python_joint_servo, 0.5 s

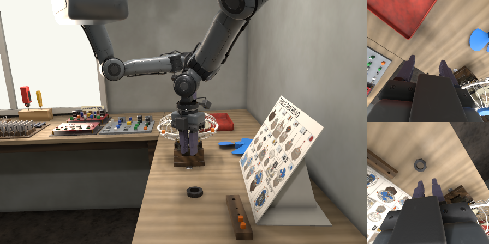R joints 52 60 -113 123 -45 -44 -68, 197 -263 139, 1 0 -100, -43 90 0, 23. L joints 10 0 -7 88 7 -98 0, 490 210 178, 0 0 -100, 0 -100 0, 64. Torso joints 595. Base. Camera -263 -1033 473, 48 84 -26, 86 -51 -4
right.servo_j([0.910, 1.053, -1.971, 2.142, -0.789, -0.761, -1.181])
right.gripper.move(0.023)
left.servo_j([0.174, -0.003, -0.114, 1.530, 0.122, -1.705, -0.008])
left.gripper.move(0.064)
torso.move(0.595)
base.move(0.000, 0.000, 0.000)

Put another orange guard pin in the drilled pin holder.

right.servo_j([0.960, 0.649, -1.897, 2.183, -1.241, -0.796, -0.422])
left.servo_j([0.174, -0.003, -0.113, 1.533, 0.122, -1.707, -0.009])
